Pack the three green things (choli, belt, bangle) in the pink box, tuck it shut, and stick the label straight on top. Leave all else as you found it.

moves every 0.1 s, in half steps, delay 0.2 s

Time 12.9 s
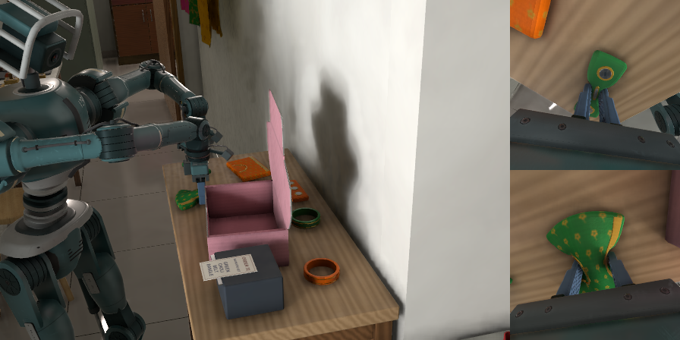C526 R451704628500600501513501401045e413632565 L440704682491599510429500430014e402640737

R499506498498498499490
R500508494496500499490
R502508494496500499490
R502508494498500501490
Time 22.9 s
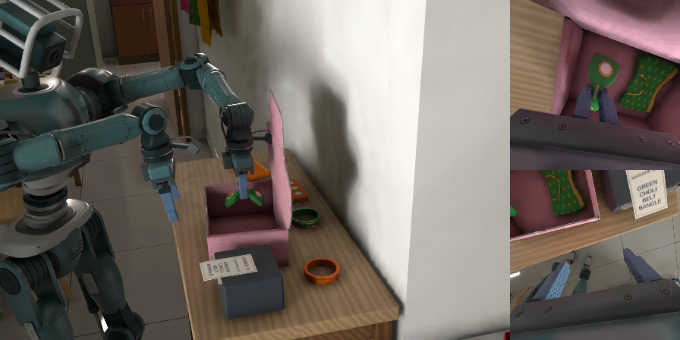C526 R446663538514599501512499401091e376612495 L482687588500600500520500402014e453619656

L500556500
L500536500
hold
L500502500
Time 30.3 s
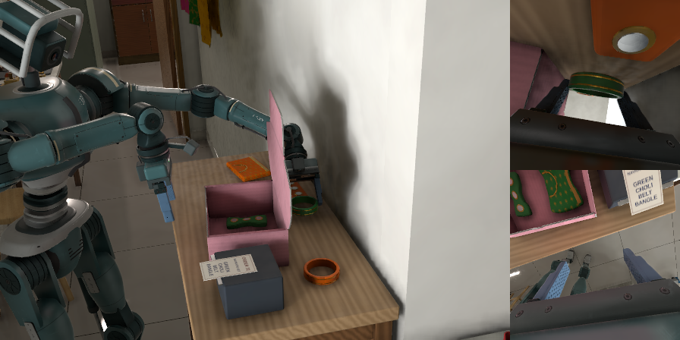C526 R445663538513599501512499401091e375612495 L521695599510558419599500512080e452646678

L479482552
L474482555499500502500
L457480556
L438474555
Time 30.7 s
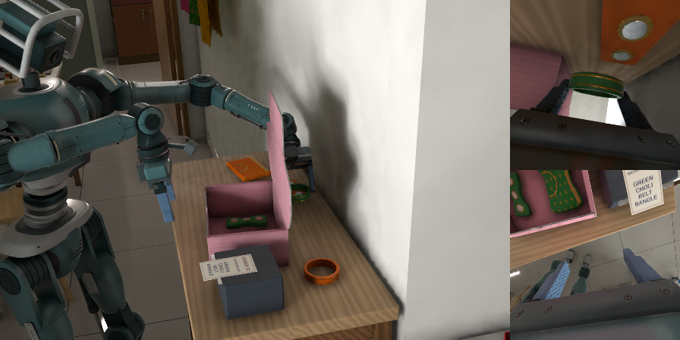C526 R445663537513599501512499401091e375612495 L516690611510558419599500512080e448641694

L418464551
L404458545
L397452526501502502500
L398450506
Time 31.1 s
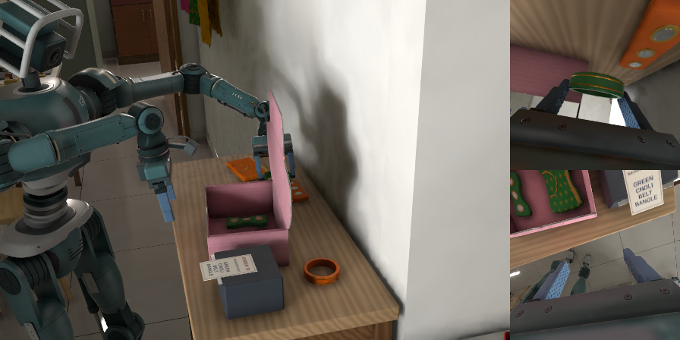C526 R445663538513599501512499401091e375612495 L502684622510559420599499512080e440637709

L409450478504502501500
L423454450504500501500e490472507
L452468421506500502500
L479486400
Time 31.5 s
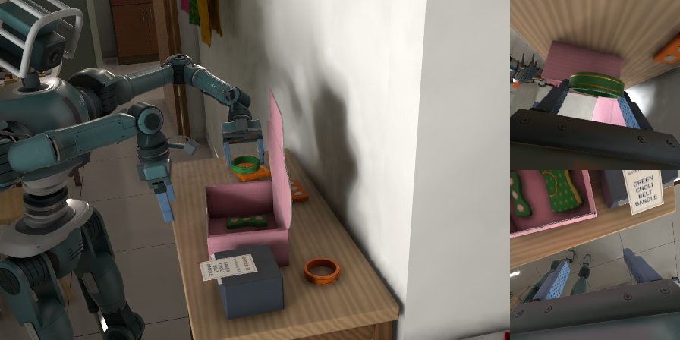C526 R445663538513599501512499401091e375612495 L482673621510560421599499512080e429633722

L499502387504502501500
L511508382504500501500
L516508382504500499500e561470391
L516508382504500499500
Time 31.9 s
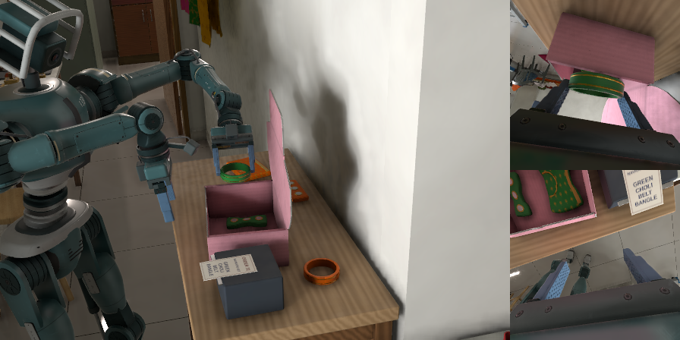C526 R445663538513599500512499401091e375612495 L478671599509563423599500511080e438626711

L517510384504498499500
L518514389504498499500
L519520399
L519526412
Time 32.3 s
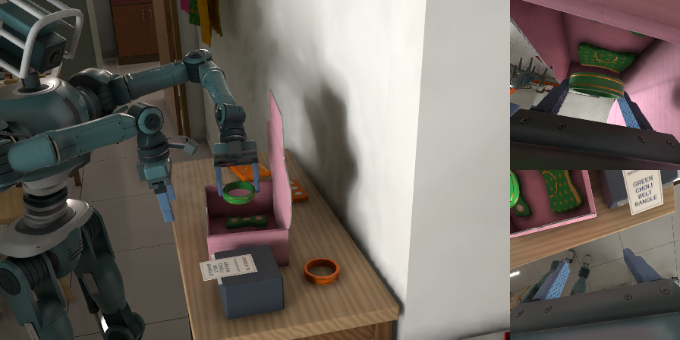C526 R445663538513599500512499401091e375612495 L481673573508566425599500512080e450621687

L516540438
L511552462501500498500
L507562483
L503564497
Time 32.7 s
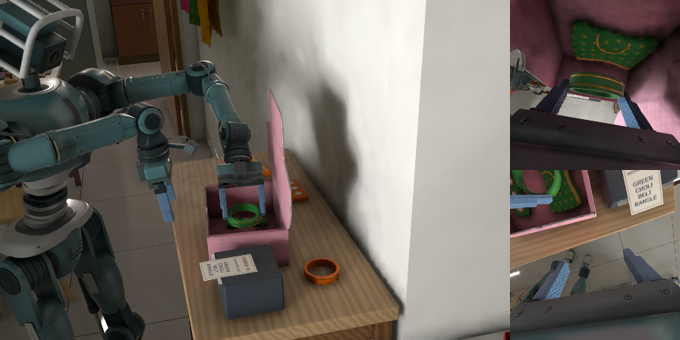C526 R445663537513599500512499401091e375612495 L484681556509567426599500512080e454625667

L501554502
L499540502
L498522499
L500506500
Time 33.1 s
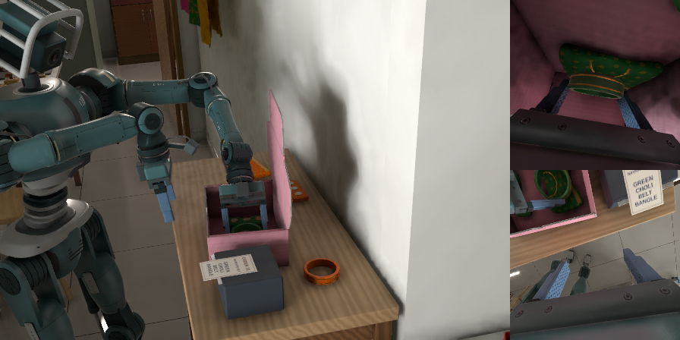C526 R445663538513599501512499401091e375612495 L485693555509567426599500512080e455633663

hold
hold
L500500500500500500512
hold
hold
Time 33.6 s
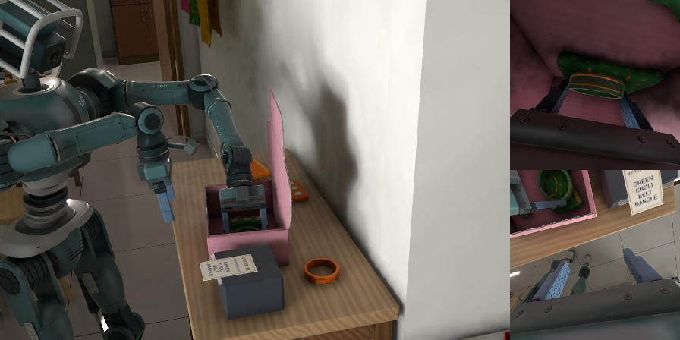C526 R445663538513599501512499401091e375612495 L485695555509567426599500512080e455635663

hold
R500500500500504500500 L500496500
R505494506509526505500 L499474502
R507488510519550512500 L500450508
